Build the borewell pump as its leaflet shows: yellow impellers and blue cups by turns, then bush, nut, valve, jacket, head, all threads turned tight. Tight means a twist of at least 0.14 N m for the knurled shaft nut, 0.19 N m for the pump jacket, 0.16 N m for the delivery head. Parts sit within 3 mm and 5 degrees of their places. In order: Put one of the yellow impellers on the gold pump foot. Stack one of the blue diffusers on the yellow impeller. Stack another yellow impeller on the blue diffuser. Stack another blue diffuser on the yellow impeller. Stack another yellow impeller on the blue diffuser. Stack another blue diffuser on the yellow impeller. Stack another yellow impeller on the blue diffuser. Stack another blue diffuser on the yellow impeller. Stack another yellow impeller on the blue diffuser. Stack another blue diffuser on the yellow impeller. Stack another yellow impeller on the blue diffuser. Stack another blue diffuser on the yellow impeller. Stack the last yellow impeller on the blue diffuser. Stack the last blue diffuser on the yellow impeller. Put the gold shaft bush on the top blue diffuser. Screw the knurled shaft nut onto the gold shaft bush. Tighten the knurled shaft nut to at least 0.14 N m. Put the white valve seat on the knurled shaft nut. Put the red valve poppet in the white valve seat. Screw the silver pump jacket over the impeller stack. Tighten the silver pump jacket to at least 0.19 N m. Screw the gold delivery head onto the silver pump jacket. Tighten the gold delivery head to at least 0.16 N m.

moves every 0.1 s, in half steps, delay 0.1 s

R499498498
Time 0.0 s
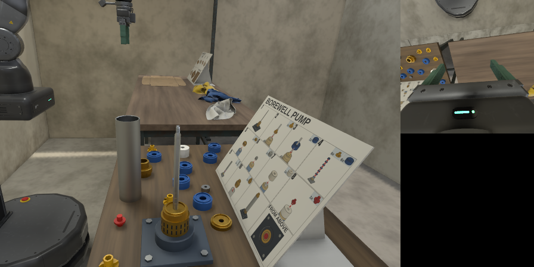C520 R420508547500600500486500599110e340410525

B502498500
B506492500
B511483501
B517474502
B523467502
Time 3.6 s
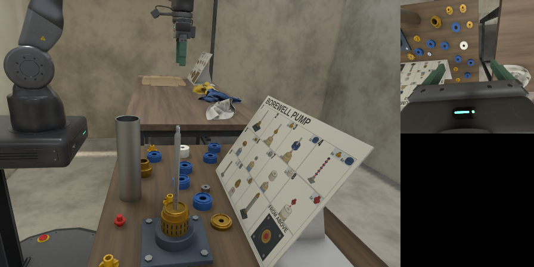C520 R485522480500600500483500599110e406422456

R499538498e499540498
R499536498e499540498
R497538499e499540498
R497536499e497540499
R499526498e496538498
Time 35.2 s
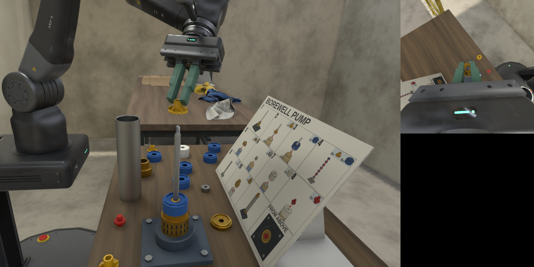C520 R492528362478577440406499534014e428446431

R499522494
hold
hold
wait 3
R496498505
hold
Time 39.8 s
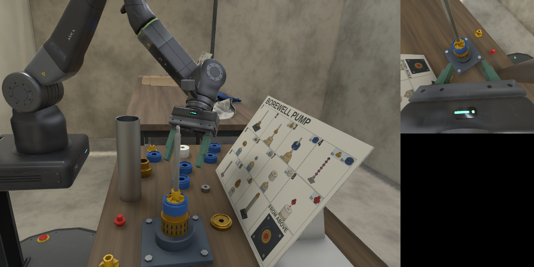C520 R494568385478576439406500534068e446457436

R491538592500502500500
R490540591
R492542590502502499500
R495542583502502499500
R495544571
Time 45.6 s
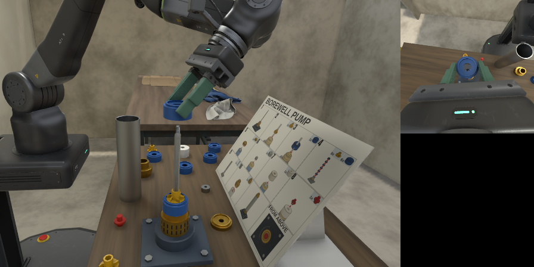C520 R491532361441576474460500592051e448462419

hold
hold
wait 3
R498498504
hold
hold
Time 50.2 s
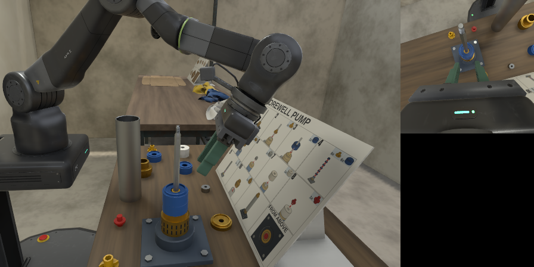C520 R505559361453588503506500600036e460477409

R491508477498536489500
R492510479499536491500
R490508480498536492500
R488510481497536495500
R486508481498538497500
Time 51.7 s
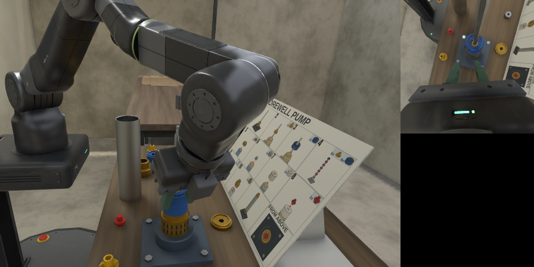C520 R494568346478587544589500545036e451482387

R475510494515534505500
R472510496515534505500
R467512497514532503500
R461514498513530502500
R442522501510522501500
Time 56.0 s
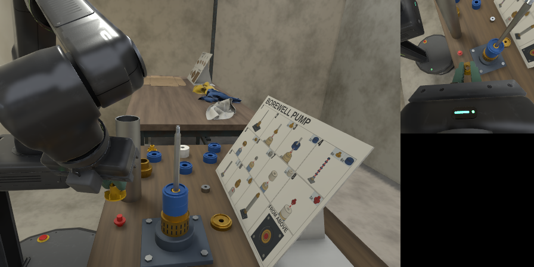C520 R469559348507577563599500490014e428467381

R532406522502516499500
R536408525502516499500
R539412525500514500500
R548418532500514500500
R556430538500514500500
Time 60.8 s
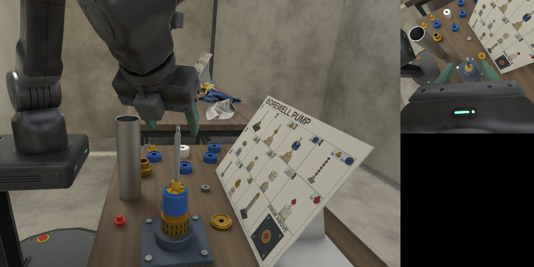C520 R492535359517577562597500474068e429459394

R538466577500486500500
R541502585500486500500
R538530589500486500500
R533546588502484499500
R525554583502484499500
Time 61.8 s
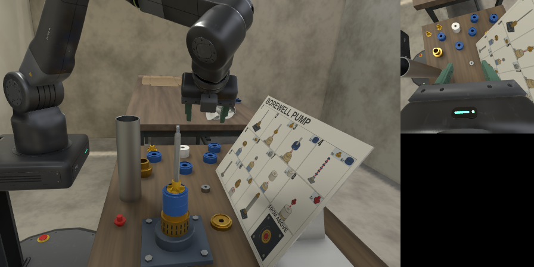C520 R507547401499577564600500501068e440457412

R484564580499486498500
R479564581499486498500
R474562580500486500500
R471562579500486500500
R470562577500486500500
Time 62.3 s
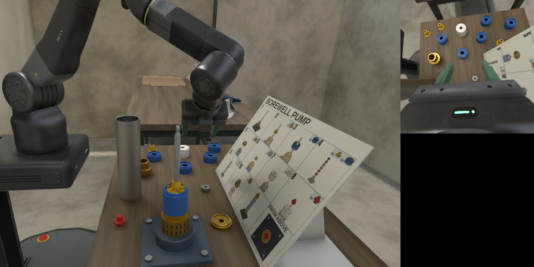C520 R503565423490577563599500515068e446459421

R467562577500488500500
R467562569500490500500
R469560561500492500500
R477554542500494500500
R488548522500496500500
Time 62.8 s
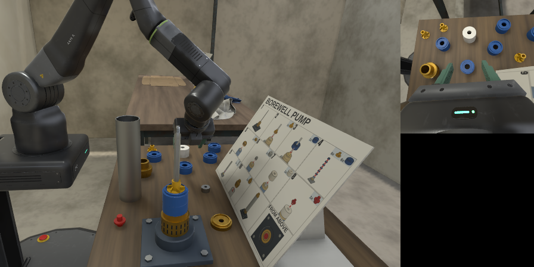C520 R495582442484577562597500525068e452463429

R495534508
R498516501
hold
hold
R498498501
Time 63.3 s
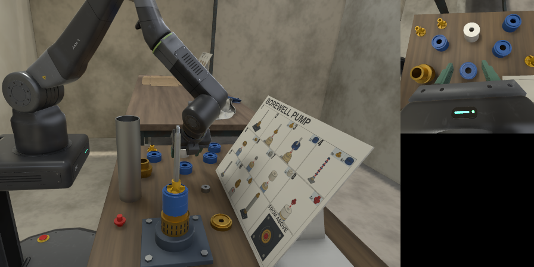C520 R493590445482577562596500527068e456466430

R500510500
R501528497
R500542496
R499544498499498498500
R498536501
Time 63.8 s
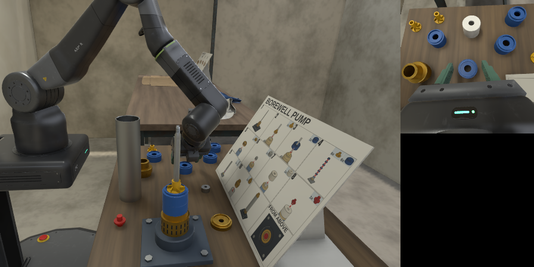C520 R494596445482577562596500527068e459470429

R498522501
R497510499
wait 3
R498498501500500500460
R498498501500500500460
R498498501500500500460
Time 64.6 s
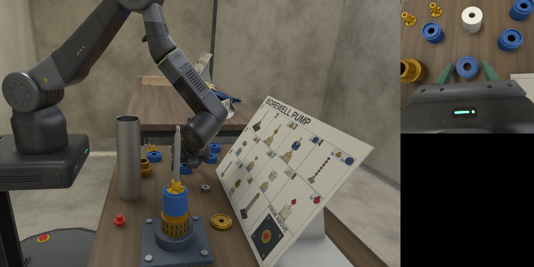C520 R494601445482577561596500528068e462474428

hold
R498500501500500500460
R498500501500500500490
R500486500500502500490
R500464500500504500490
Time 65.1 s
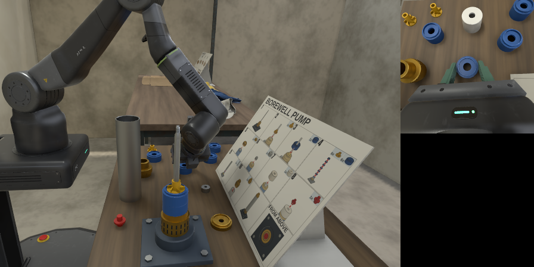C520 R494601445482577562596500528051e463474428

R499438494500508500500
R498420482500512500500
R499410468500518500500
R499408456500520500500
R500410446500522500500
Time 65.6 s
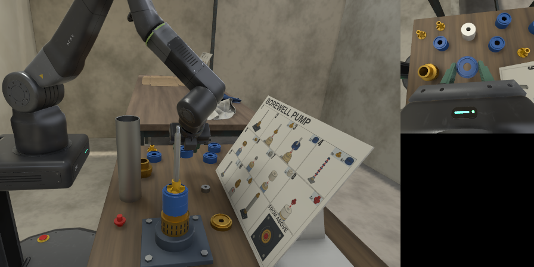C520 R494582439490577563599500516051e451462427

R499414442500524500500
R499416437500526500500
R501418436500526500500
R500420434500526500500
R498422431500526500500
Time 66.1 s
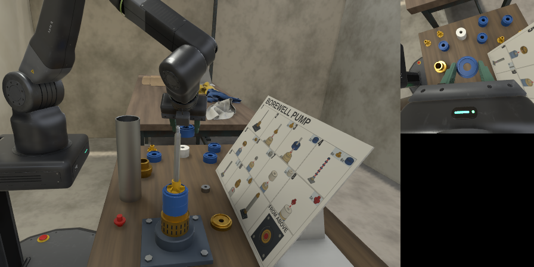C520 R494559422505577564600500493051e434451422

R497424427500526500500
R498430424500528500500
R500434420500528500500
R498440417500526500500
R498446412500526500500
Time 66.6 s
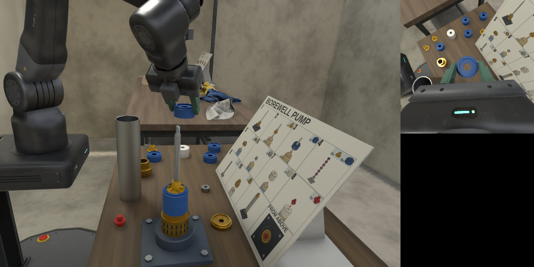C520 R494539401521577561595500468051e422445418

R497454408499524498500
R497462403499524498500
R496472402500524500500
R496482406500520500500
R497492415500516500500
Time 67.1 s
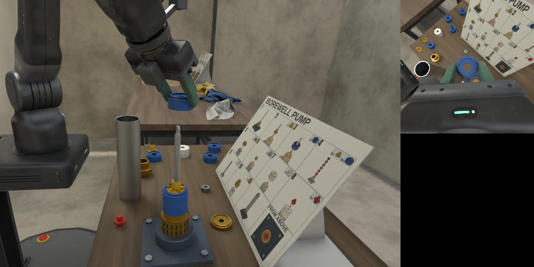C520 R494529375534577555585500447051e418446410

R497506438498512501500
R499524468498508501500
R499528491
hold
R499502503499500498500
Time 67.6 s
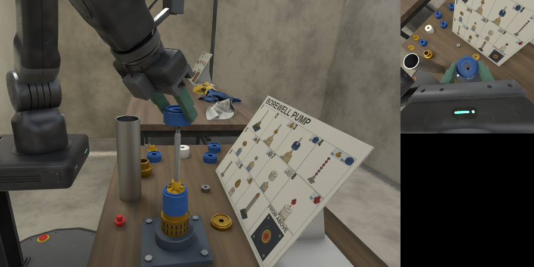C520 R494533363538577551580500441051e420450402

hold
hold
R497512502
R497528502
R498552501
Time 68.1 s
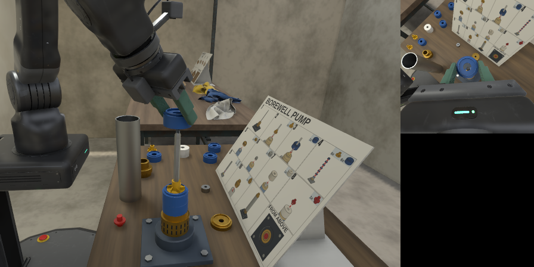C520 R494535363538577551580500441051e420450402

R499572503
R499590503
R498596501
R498592501
R498580501
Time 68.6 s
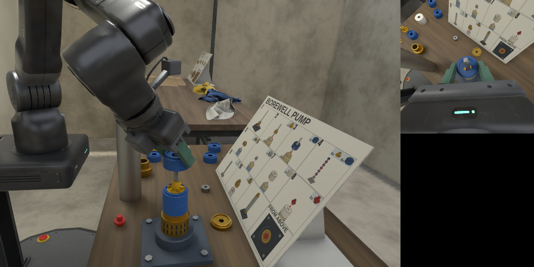C520 R494557363538577551580500441051e426456396

R498554501
R498528501
R497512502
R498508501
R498504501
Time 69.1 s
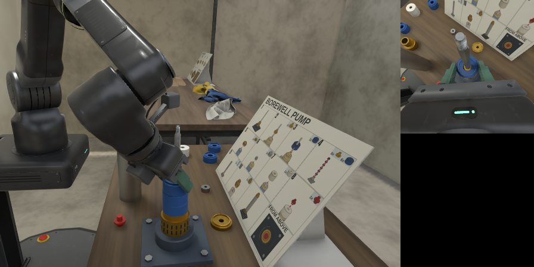C520 R494568363538577551580500441051e431461392

hold
hold
R498502501500500500514
hold
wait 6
R499498503
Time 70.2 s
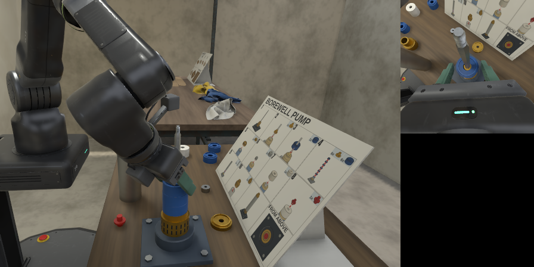C520 R494569363538577551580500441065e431462391

hold
R494486494
R484468482
R471448468
R460436461
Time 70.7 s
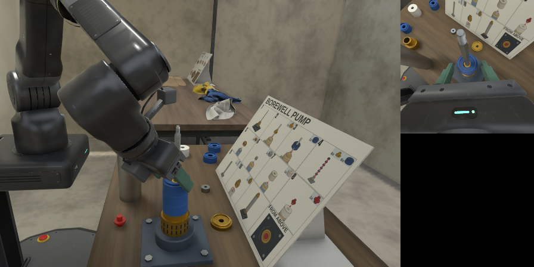C520 R492565360538577551580500441065e429461391

R446444477500500500471
R426470513
R412494540
R409508551
R412514556
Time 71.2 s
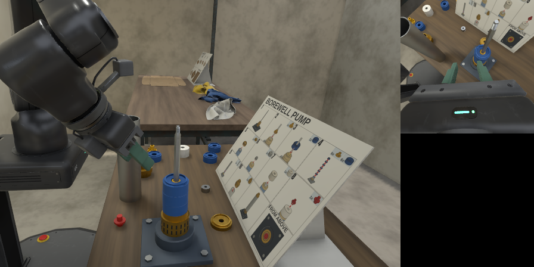C520 R473556361539577551580499440037e418453395

R416516561
R418516565
R420516568501502502500
R424518570
R428520575
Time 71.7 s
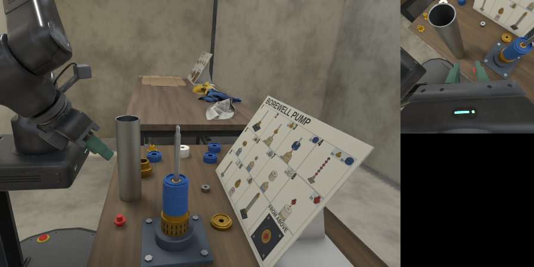C520 R451561378539577551579500439036e406445404

R436520579
R445520586500500500500
R452520590
R461520597
R472520599
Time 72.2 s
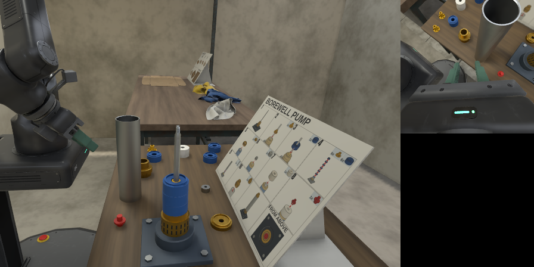C520 R435567401540576551579500439036e399440413

R485522601
R495522602500502500500
R500520603
R506518602
R515518601
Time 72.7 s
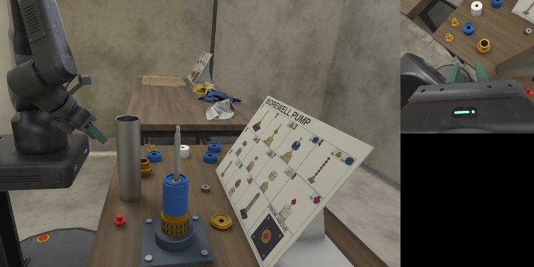C520 R433573428540577550579500438036e398437422

R520520601
R524520600
R527518601
R529520600
R529522593
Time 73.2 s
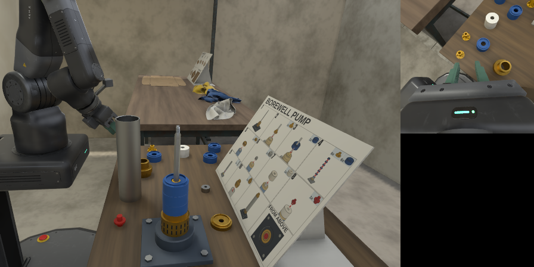C520 R438578455540577550579500438036e408438430

R529526581502502499500
R522532562
R514538534
R508532514
hold
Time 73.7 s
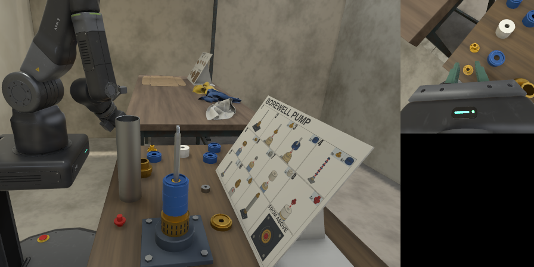C520 R443587471540577550578500438036e431447435

hold
R500500500
hold
hold
R498522501
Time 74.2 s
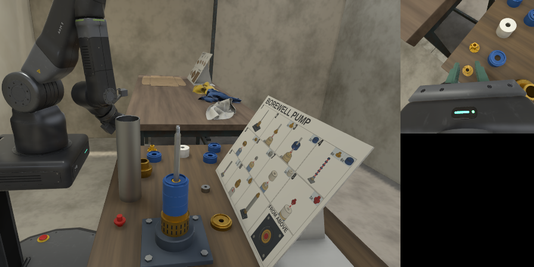C520 R443588472540577550578500438036e437451433

R497546502
R498550501
R498538501
R498524501
R500514500
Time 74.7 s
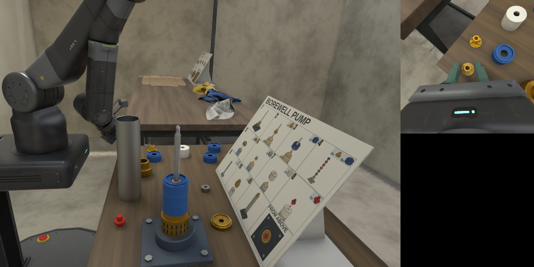C520 R443598472540577550578500438036e456468425

R498506501
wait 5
R500500500
hold
hold
hold
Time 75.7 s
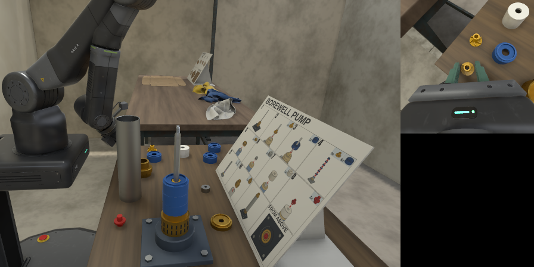C520 R443599472540576550578500438036e460472423

R499500498500498500464
hold
R498498501500500500500
hold
hold
hold
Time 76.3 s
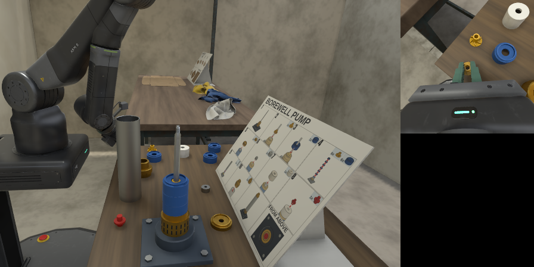C520 R443599472540577551579500438015e459471423

R501488497
R506464494
R512450488500498500500
R519450481
R528452473500498500500
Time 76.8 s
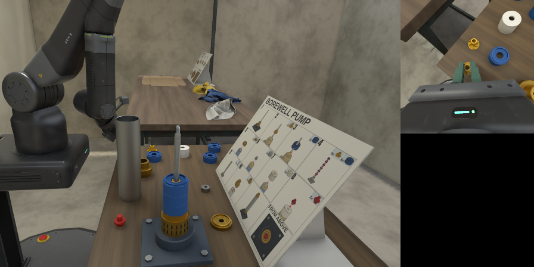C520 R445593471540576551579500439014e447458428

R532454468498496501500
R537450461498496501500
R542444458500496500500
R548436452500496500500
R554432446498494501500
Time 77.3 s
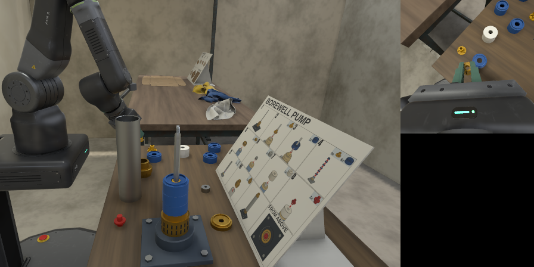C520 R454579461538576552581500442014e418441435

R555430440498494501500
R555430436500494500500
R553430434500492500500
R552432433500492500500
R550436429500492500500
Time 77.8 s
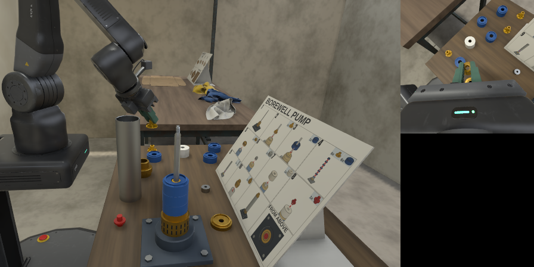C520 R469560445534577554585500447014e403437436

R548438426500492500500
R546440422500492500500
R544444419500492500500
R538448413502494499500
R533452409502494499500
